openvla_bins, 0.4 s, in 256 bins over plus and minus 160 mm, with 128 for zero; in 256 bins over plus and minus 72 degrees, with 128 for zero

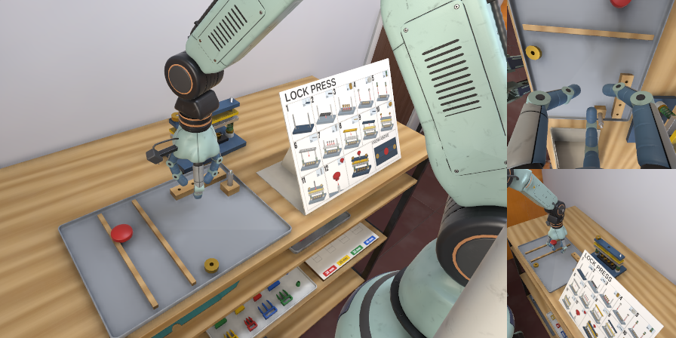R -121 31 726, -10 76 64, -23 -65 73, 39, tips 0 -27 147, 24 14 147, -24 14 146. Base. Camera 612, 9 -76 -64

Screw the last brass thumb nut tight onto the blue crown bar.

144 175 103 134 75 84 70 128 128 128 128 128 128 128 128 128 128 128 128
